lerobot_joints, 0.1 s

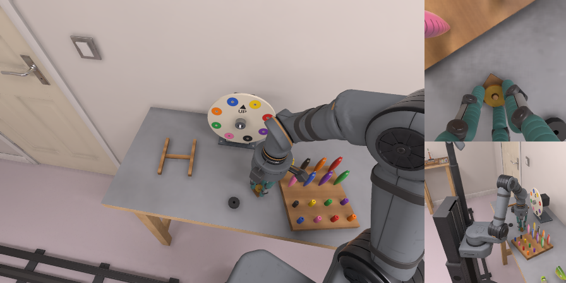R joints 9 -73 18 124 -11 44 -85, 341 241 22, 0 0 -100, -68 -74 0, 27. Torso joints 721. Base. Camera 2 209 668, 51 33 -79, 55 -84 0
{"j1.pos": 8.7, "j2.pos": -73.1, "j3.pos": 18.1, "j4.pos": 124.2, "j5.pos": -11.2, "j6.pos": 43.8, "j7.pos": -84.5, "grip.pos": 21, "t1.pos": 721.1, "forward.pos": 0.0, "left.pos": 0.0, "turn_left.pos": 0.0}

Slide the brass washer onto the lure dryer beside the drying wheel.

{"j1.pos": 8.3, "j2.pos": -72.6, "j3.pos": 16.5, "j4.pos": 123.5, "j5.pos": -12.0, "j6.pos": 46.5, "j7.pos": -85.4, "grip.pos": 0, "t1.pos": 721.0, "forward.pos": 0.1, "left.pos": -0.1, "turn_left.pos": 0.0}
